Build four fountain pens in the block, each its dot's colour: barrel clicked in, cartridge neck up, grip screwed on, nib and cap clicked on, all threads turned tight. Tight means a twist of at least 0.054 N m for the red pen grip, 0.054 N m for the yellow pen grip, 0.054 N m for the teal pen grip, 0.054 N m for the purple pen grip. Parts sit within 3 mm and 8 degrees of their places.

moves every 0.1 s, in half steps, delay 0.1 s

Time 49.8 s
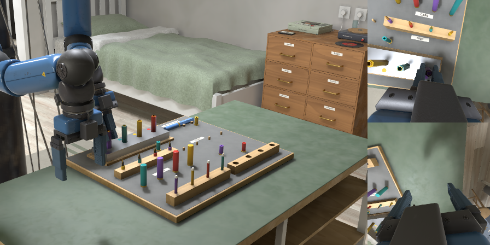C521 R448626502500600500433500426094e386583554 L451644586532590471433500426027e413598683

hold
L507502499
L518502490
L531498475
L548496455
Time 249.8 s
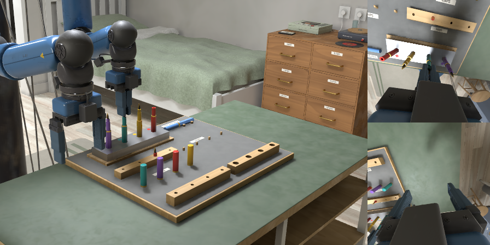C521 R448617502500600500433500426094e386573554 L460629598500600500432500426008e418590666

L500512503
L500514503
L501516504
L501520504
hold
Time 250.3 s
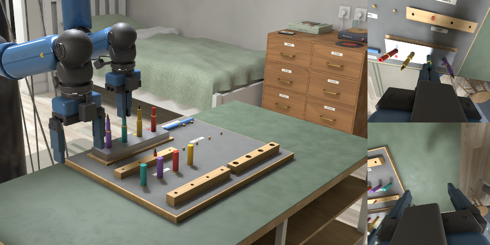C521 R447616503500600500433500426094e386573554 L460630598500600500432500426008e418590666

L501516504
L501512504
L501504504
L501498504
hold
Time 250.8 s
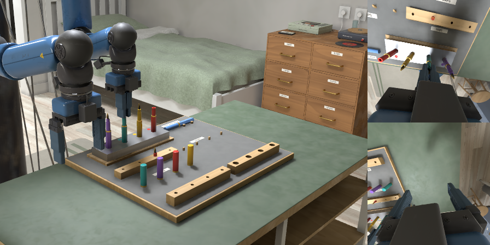C521 R448617502500600500433500426094e386573554 L460630598500600500432500426008e418590666

hold
hold
L501498504499500498516
hold
hold
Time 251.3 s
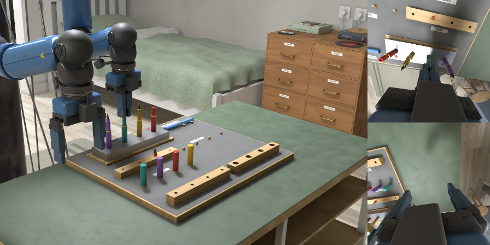C521 R448617502500600500432500426094e386573554 L460630599500600500432500426008e417590667

hold
hold
hold
L500502503
hold
hold
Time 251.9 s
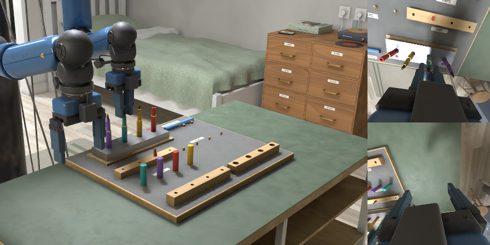C521 R448617502500600500433500426094e386573554 L460629599500600500432500426024e417590667

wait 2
L512502493
L528504480
L549506462
L567508450
L576518445
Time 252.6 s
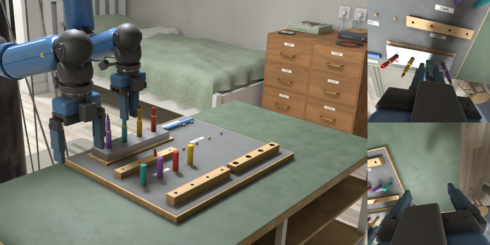C521 R448616503500600500433500426094e386573554 L466630594500600500432500426024e422590661

L576530448
L561546460
L539556475
L519548492
L507532499
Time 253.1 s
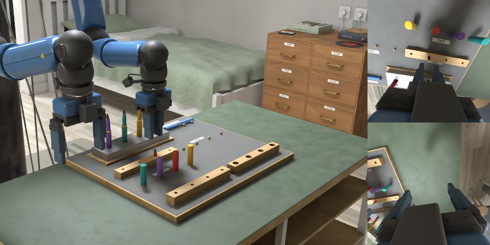C521 R448617502500600500433500426094e386573554 L483639581500600500432500426024e434586646

L500518503
hold
hold
hold
hold
hold
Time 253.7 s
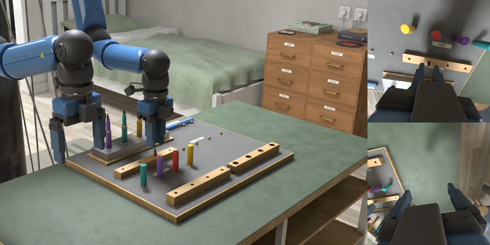C521 R448617502500600500433500426094e386573554 L484644580500600500432500426024e434586646

hold
L500520503
L500538503
L500540503
L500532503
L500518503
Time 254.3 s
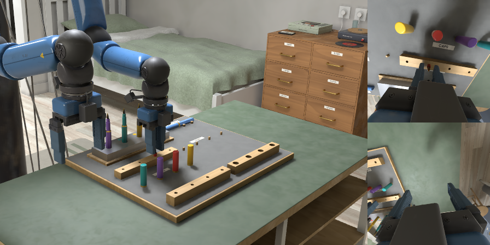C521 R448617502500600500433500426094e386573554 L484650580500600500432500426024e434586645

hold
hold
L500500503500500500476
hold
hold
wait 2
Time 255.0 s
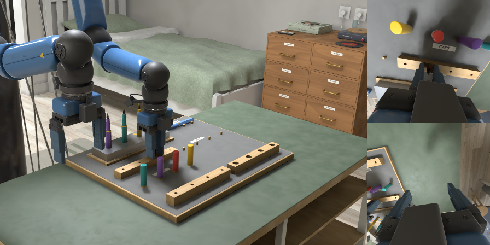C521 R448617502500600500433500426094e386573554 L484652580500600500432500426024e435586645

hold
hold
hold
L500488503
L501472507
L499452524
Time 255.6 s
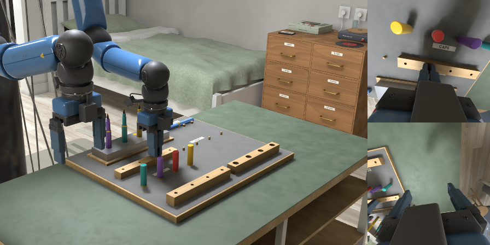C521 R448617502500600500433500426094e386573554 L484651580500600500432500426008e435586645

L496438545
L495434563
L494438578
L493444583
L494450588
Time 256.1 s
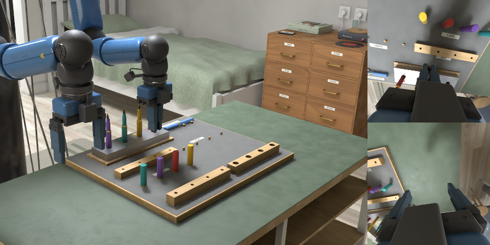C521 R448617502500600500433500426094e386573554 L483633594501600499432500426008e428589656

L494458590
L493466592
L492482584
L494500572
L497514547
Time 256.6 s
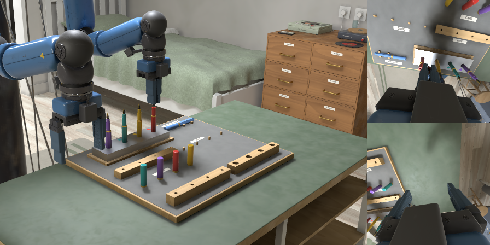C521 R448617502500600500433500426094e386573554 L481623615500600499432500426008e420590664

L501520523
L502516509
hold
hold
hold
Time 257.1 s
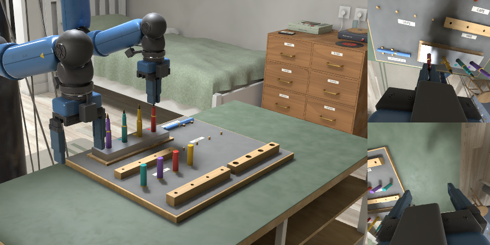C521 R448617502500600500433500426094e386573554 L481626621500600500432500426008e417590667

hold
hold
hold
hold
hold
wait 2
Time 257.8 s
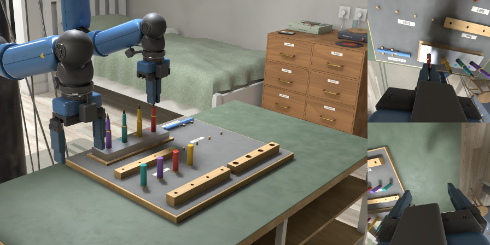C521 R448617502500600500433500426094e386573554 L480626621500600500432500426008e417590667

L501502504
hold
L503504503
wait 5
L500504503
L500506503
L498508504
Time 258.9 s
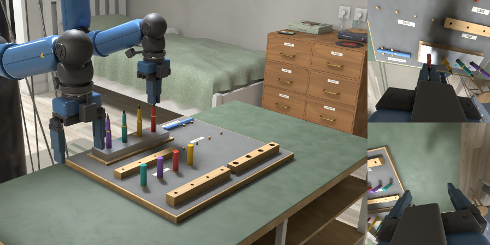C521 R448617502500600500433500426094e386573554 L481627621500600500432500426008e417590667

L499510506
L501512504
L501512504
L500512503
L501514504
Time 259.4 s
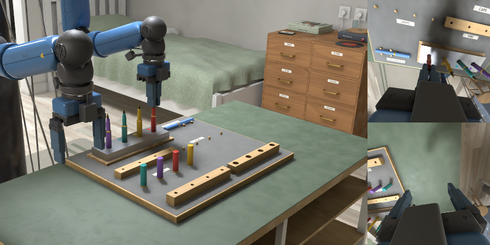C521 R448617502500600500433500426094e386573554 L481629621500600500432500426008e416590667

L501514504
L501518504
L499520506
hold
L501516504
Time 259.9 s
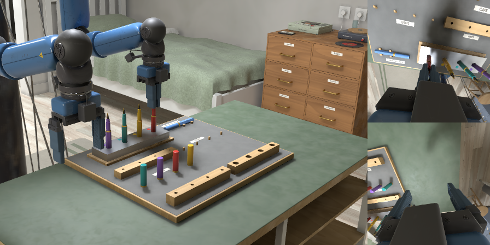C521 R447616503501600500433500426094e386573554 L481630621501600500432500426008e416590667

L501510504
L499504506
L499498506
hold
hold
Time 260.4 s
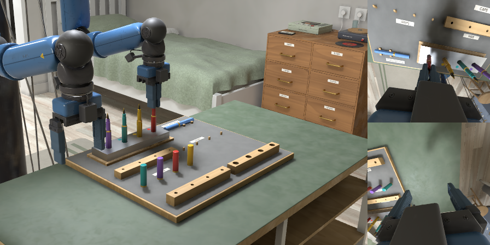C521 R448617502500600500433500426094e386573554 L481630621500600500432500426008e416590667

L500496503
hold
L498502504
hold
hold
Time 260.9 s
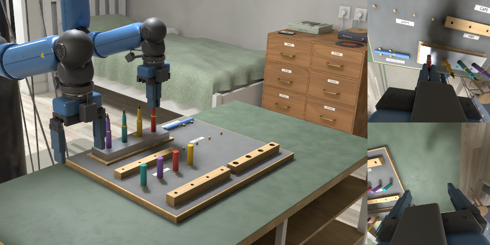C521 R448617502500600500433500426094e386573554 L481630621500600500433500426008e416590667

hold
L500502503500500500500
hold
hold
hold
L500502503500500500516
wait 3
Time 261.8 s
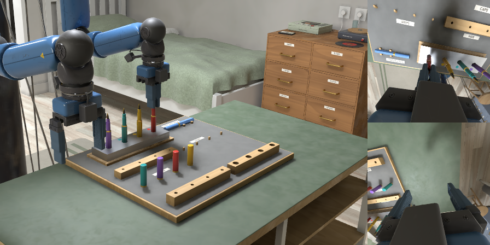C521 R448617502500600500433500426094e386573554 L480630621501600500433501426008e416590667

hold
L501502504
hold
L507500496498500501500
L520500483
L538504458496500498500
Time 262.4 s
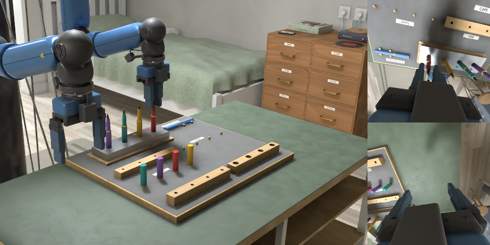C521 R448617502500600500433500426094e386573554 L481630620501600500433500426024e417590667

L555508431492500494510
L564512417491500489500
L564516411491500489500
L562518408490500490500
L562520408488500489500
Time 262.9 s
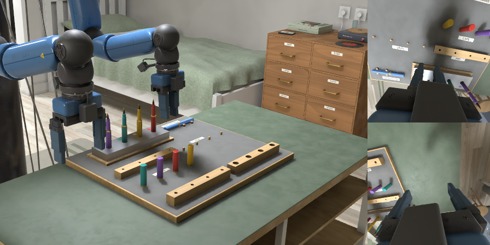C521 R448617502500600500433500426094e386573554 L495632601506600494433500426034e430588657

L557522415491500489500
L550524422491500489500
L537524441492500494500
L522522467495500497500
L508516488
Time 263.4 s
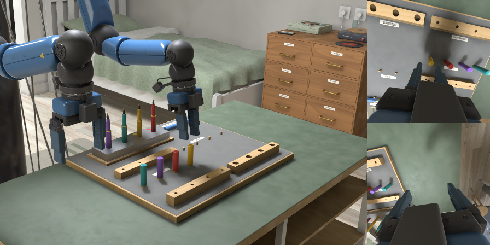C521 R448617502500600500433500426094e386573554 L509638579514598487433500426034e442584644

hold
L501502504
hold
hold
L500504503
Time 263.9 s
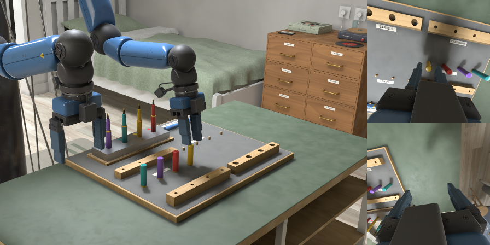C521 R448617503500600500433500426094e386573554 L510640577515598486433500426034e443583643

L500520503
L501538502
L500548503
L500550503
L500538503
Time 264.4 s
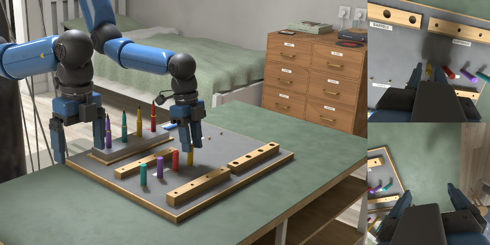C521 R448617502500600500433500426094e386573554 L510647577515598486433500426034e444583642

L500520503
L500508503
hold
hold
L500500503500500500466
hold
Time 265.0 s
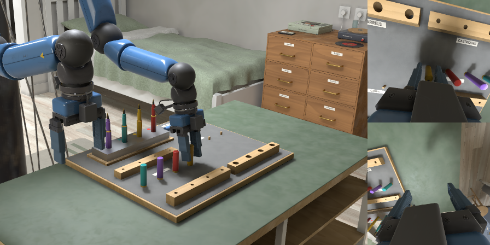C521 R448617502500600500433500426094e386573554 L510652577515598486433500426034e444582642

hold
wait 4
L500502503
L500504503
hold
hold
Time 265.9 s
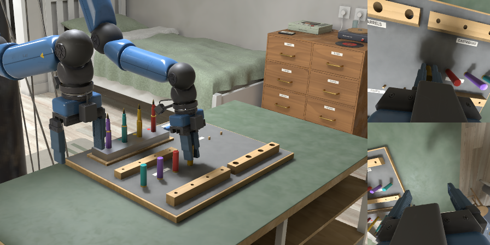C521 R448617502500600500433500426094e386573554 L510652577515598486433500426016e444582642

L500486503
L501466504
L501442504
L495424507
L477422522499500498500
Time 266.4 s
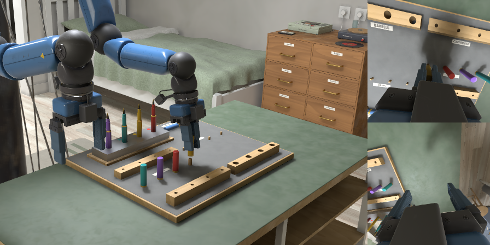C521 R448617502500600500433500426094e386573554 L510642577515598486432500426016e443583642

L456428538497500497500
L440434552496500495500
L431440562496500495500
L427448565496500495500
L424454565495500497500
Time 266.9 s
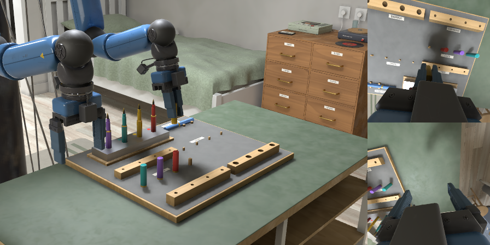C521 R448617502500600500433500426094e386573554 L496623588519597483432500426016e431588653

L421460568496500498500
L422468569497500497500
L427484565496500495500
L433498557
L458514540499500498500
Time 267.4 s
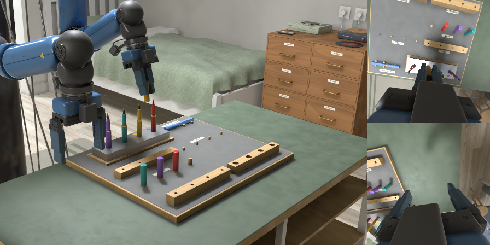C521 R448617502500600500433500426094e386573554 L475614605523595479433500426016e412590671

L481522521
L495518509
L501510504
hold
hold
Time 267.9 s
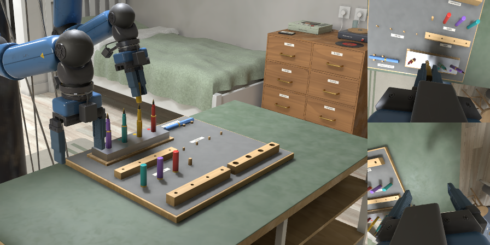C521 R448617502500600500433500426094e386573554 L471617609524595479433500426016e405588679

hold
hold
hold
hold
hold
L501512504
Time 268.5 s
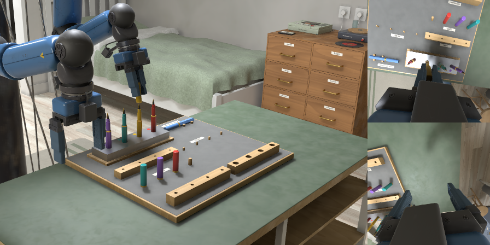C521 R448617502500600500433500426094e386573554 L471617609524595479433500426016e405588679

L501520507
L501524507
L501526504
L499526506
L499522506
